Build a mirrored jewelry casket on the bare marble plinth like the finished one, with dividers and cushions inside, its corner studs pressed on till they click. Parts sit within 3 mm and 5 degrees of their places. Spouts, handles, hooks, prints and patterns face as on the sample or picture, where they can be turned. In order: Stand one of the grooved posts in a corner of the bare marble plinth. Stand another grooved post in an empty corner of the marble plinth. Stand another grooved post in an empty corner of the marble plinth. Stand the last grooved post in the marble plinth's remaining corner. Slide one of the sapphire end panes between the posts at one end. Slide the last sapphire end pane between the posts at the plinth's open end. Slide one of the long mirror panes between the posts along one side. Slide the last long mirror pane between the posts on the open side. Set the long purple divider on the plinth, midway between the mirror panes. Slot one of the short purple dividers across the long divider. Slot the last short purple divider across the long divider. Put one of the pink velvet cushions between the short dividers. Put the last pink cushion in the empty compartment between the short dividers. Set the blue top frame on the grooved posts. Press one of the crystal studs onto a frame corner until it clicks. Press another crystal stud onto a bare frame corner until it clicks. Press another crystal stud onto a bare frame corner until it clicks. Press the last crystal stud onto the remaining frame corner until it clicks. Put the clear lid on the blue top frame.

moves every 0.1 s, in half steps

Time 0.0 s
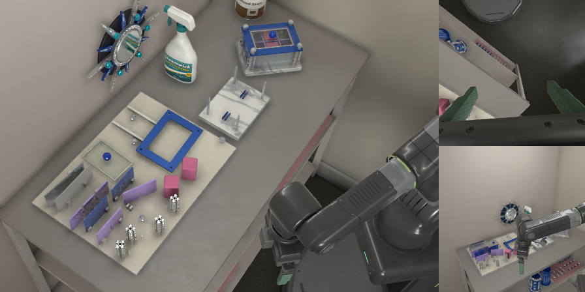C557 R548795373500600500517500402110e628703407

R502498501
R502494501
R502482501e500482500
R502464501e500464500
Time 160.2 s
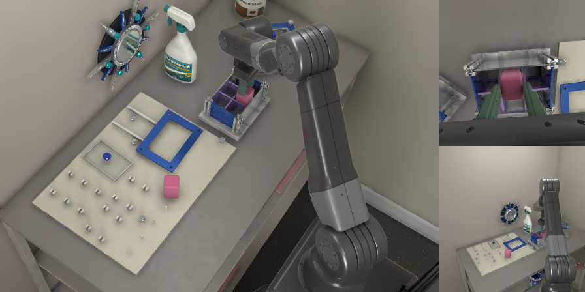C557 R541833518500600500445500416035e557715448

R500544497
R501538496
R501528498
R501514498
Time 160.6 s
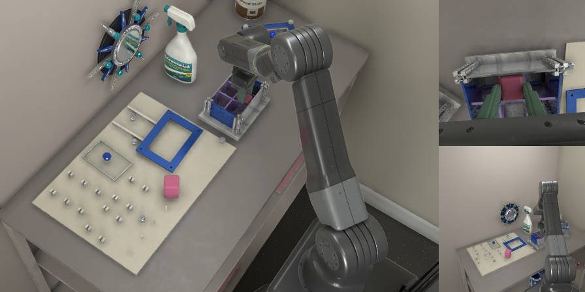C557 R542841518500600499445500416035e555719452

hold
hold
R501496496500500500520
hold
hold
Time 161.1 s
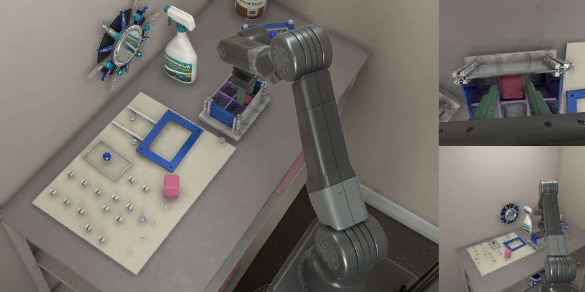C557 R542841518500600499445500416053e555719452

hold
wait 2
R501488498
R498472496
R491450486502498501500
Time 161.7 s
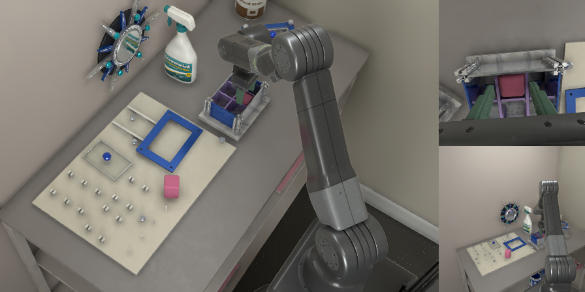C557 R541839518500600500445500416055e555718451

R480440470502494501500
R462454444500488500500
R446480422500482500500
R439496412500478500500
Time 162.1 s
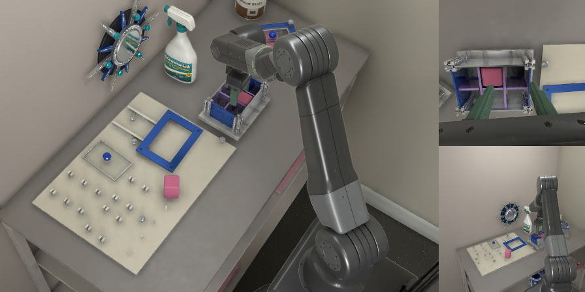C557 R534830508500600500452500412055e554710441

R439498412500478500500
R438498413500480500500
R437498410500480500500
R437498410497480500500
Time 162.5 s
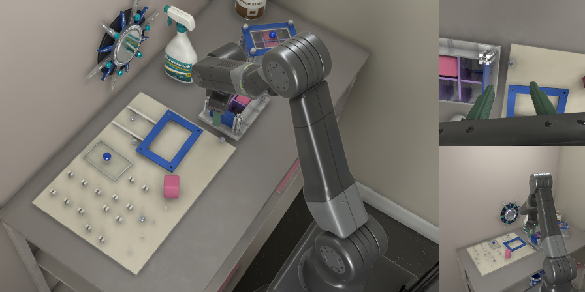C557 R521830489500600501467501406055e548705430

R439498412499480502500
R439498412500478500500
R439498412500478500500
R438498413499480502500
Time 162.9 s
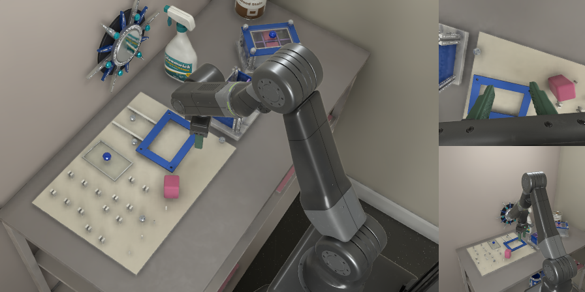C557 R507830470500600500482500402055e542702419

R439500412499480502500
R439500412500480500500
R441504416500480500500
R453524432499484502500
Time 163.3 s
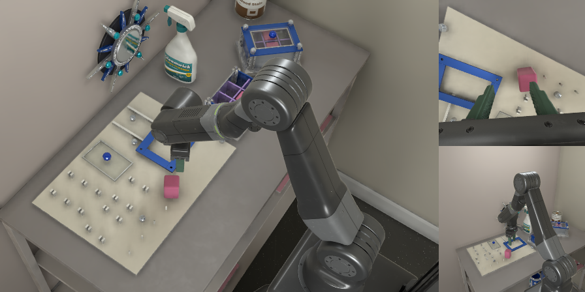C557 R494830452500600501497501400055e536701409

R468544453499488502500
R484544475
R496532492
R503516500
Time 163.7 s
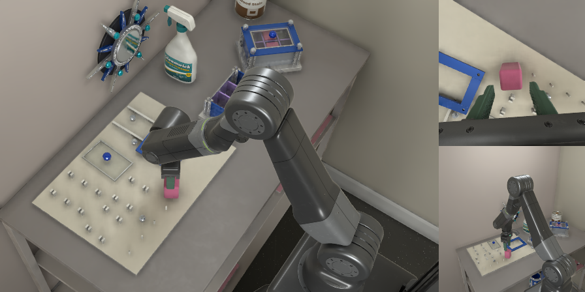C557 R489839445500600500502500400055e529705408

hold
hold
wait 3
R502500501
hold
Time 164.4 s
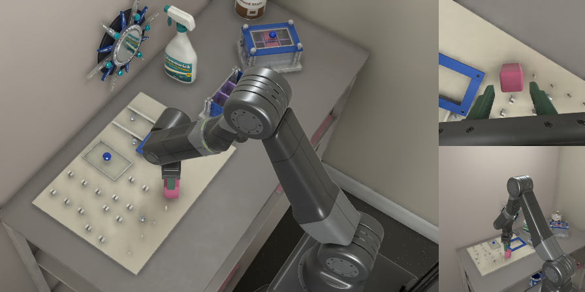C557 R489840446500600500502500400055e529706408

hold
R503498500
hold
R503500500
R503510500500502500500
R504520498
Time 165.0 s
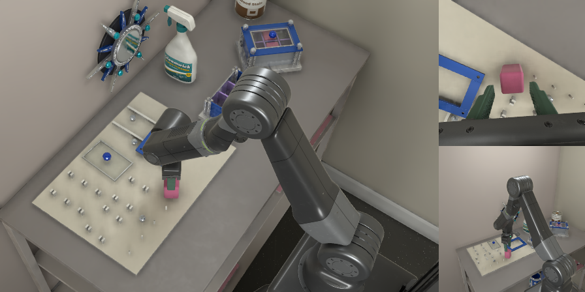C557 R490841446500600500501500400055e529706409

R504526498500502500500
R503524500
R503514500
hold
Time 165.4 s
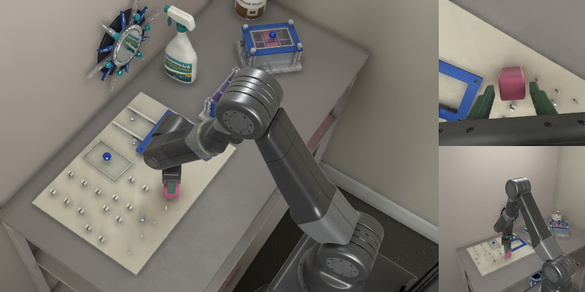C557 R490845446500600500501500400055e526709410

hold
R501498498500500500480
hold
hold
hold
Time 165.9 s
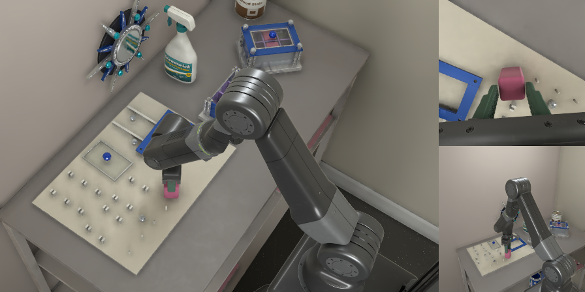C557 R490845446500600500501500400040e526709410

hold
R503498500500500500496
hold
hold
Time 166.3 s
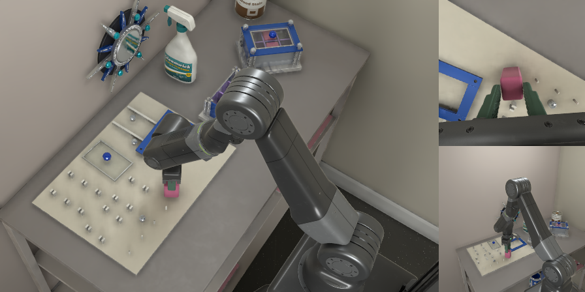C557 R490845446500600500501500400035e526709410

hold
hold
R500486500
R500470500
R502444501
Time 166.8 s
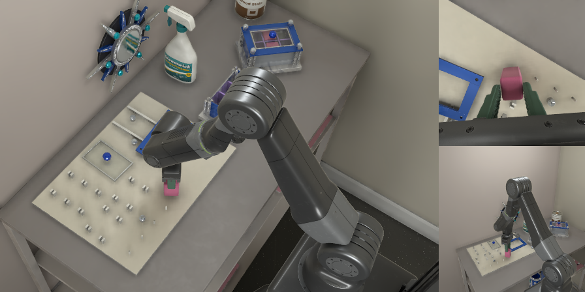C557 R490842446500600500501500400035e528707409

R505422504
R511404516500504500500
R517400528500508500500
R527410548500510500500
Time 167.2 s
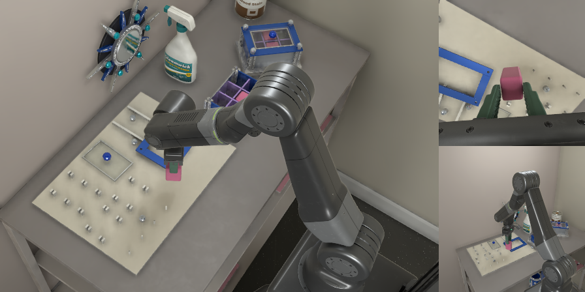C557 R492824449500600500498500400035e539698405

R536426565500514500500
R544450581500518500500
R550470590500518500500
R552486594501520498500
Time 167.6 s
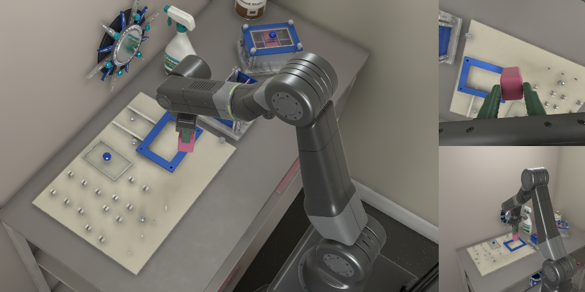C557 R500812466500600500486500401035e547696410

R551494596501520498500
R551500596500520500500
R554500595500520500500
R554498595501522498500
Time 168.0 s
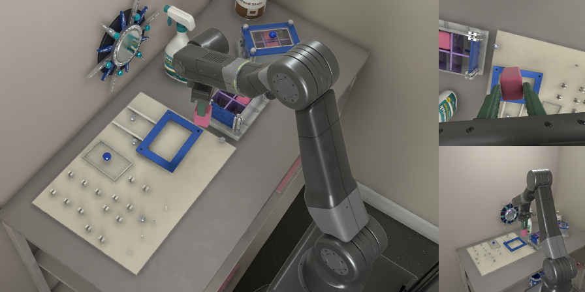C557 R511812486500600499471499404035e550700422

R552498594501522498500
R552500594502520501500
R552500594502520501500
R551498596501520498500
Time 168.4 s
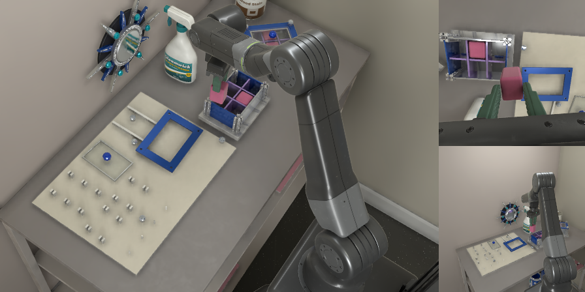C557 R522812507500600499457499410035e552705434

R549502592501520498500
R541520576500516500500
R532538554502512501500
R517542528
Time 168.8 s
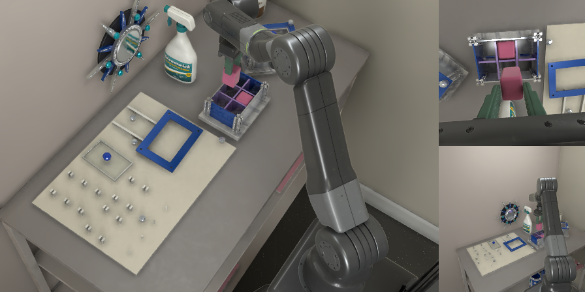C557 R530816524500600499446499416035e554714446

R507530508501504498500
R500514497
hold
R500498497502498501500
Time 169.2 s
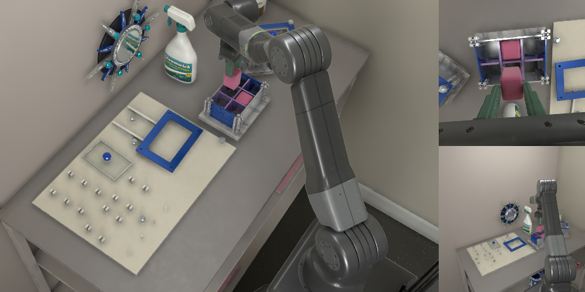C557 R531821526501600499445500417035e553716448

hold
hold
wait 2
R501498496
R499496494
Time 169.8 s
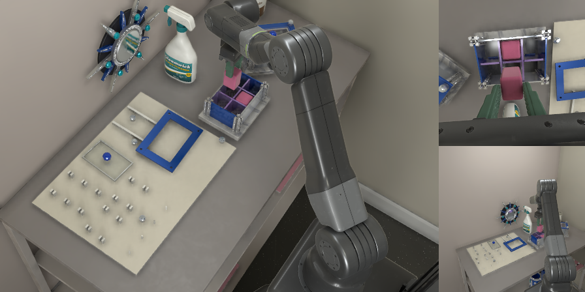C557 R531821526500600500445500416035e554716448

hold
hold
hold
R500510497
R500520497
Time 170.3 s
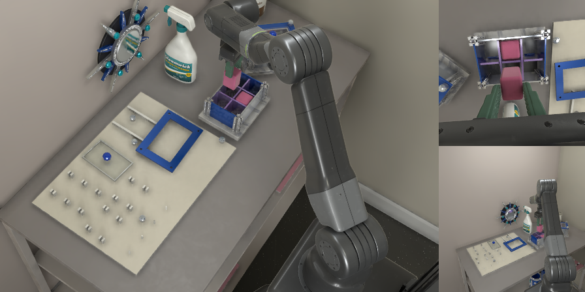C557 R531821525500600500445500416035e553716448

R500532497
R500536497
R501542496
R501546496
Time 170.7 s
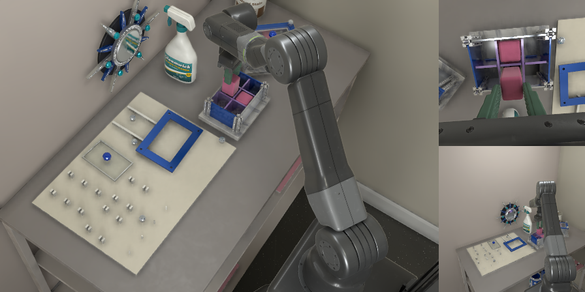C557 R531829525500600500445500416035e552720451

R500546497
R501546498
R501538498
R501528496
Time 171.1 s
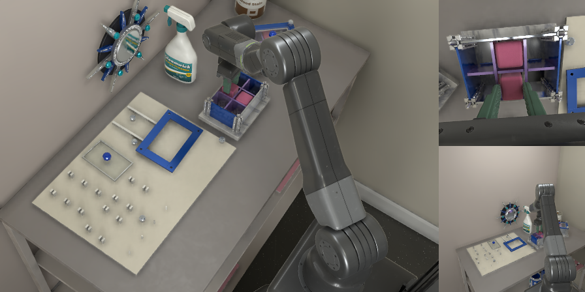C557 R531839525500600500445500416035e550724454

R500512497
hold
hold
R501498498500500500520
hold
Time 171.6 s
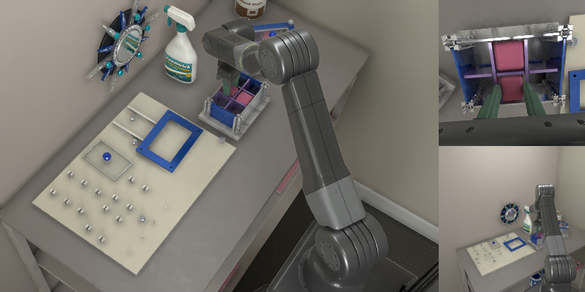C557 R531841525500600500445500416035e550725455

hold
hold
hold
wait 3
R500486497
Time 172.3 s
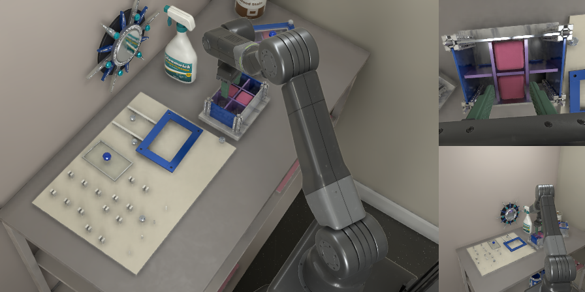C557 R531841525500600500445500416055e550725455

R501472498
R503450510500502500500
R504438528500504500476
R506450559500506500500
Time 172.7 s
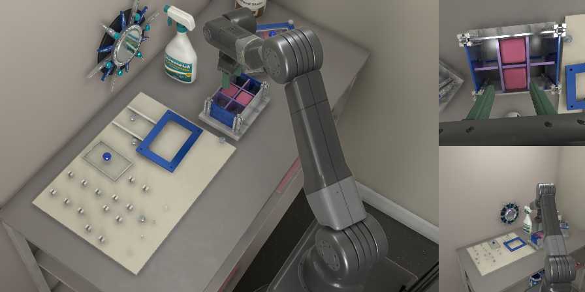C557 R531832528500600500444500417055e551723453

R509476584500508500500
R511506586500508500500
R510522567502508501500
R505528536
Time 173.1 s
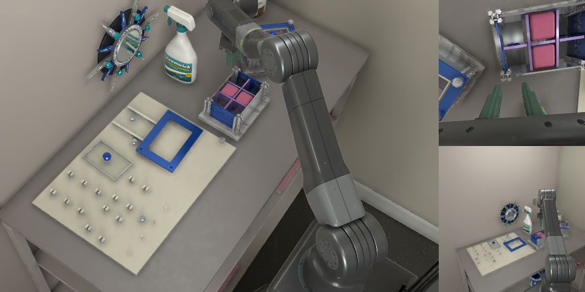C557 R533832545500600499439499420031e552735463

R502524511
R500512497
R501504496
R500498497
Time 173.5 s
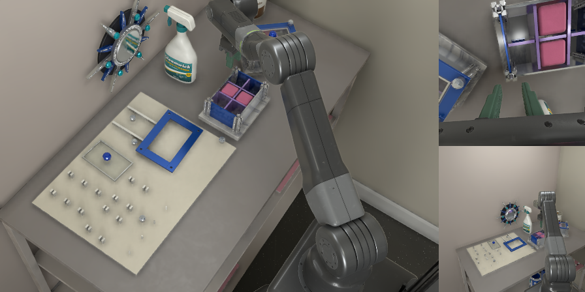C557 R533835547500600500439500421031e552738465

hold
R500498497
R500506497
R500514497
R501524498
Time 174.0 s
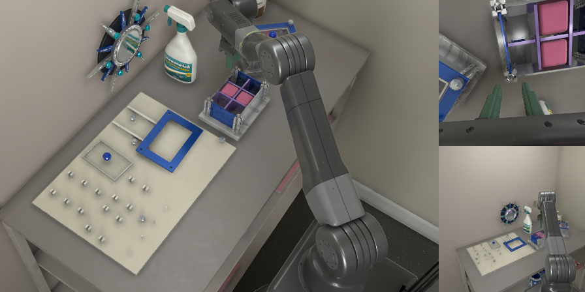C557 R533837547500600500439500421031e552739465

R501530498
R502528497
R501520496
R500508497500498500500
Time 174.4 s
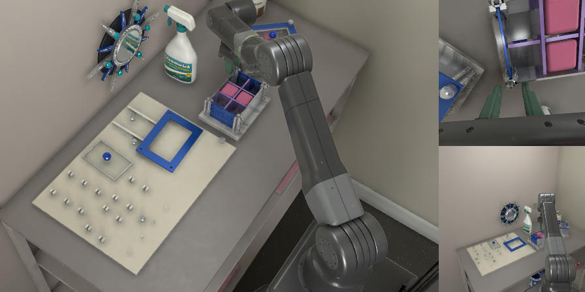C557 R533843547500600500439500421031e551742466

hold
hold
R501496496500500500469
hold
